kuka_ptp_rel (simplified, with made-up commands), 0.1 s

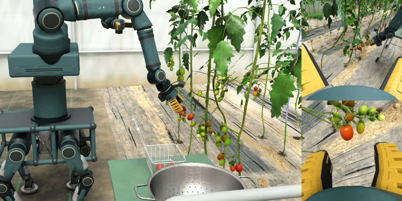R joints -14 84 -33 89 162 29 54, 656 -162 581, 63 7 -78, -26 -92 -30, 57. L joints 52 38 0 97 65 86 28, 485 421 908, 56 -82 -7, -83 -56 -4, 87. Torso joints 19. Camera 168 -1842 1126, 19 94 -29, 98 -20 2

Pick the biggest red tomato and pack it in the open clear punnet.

R: PTP_REL {A1 0.37, A2 0.92, A3 0.25, A4 -1.79, A5 0.07, A6 -0.86, A7 0.13}
R: GRIP(54.0)
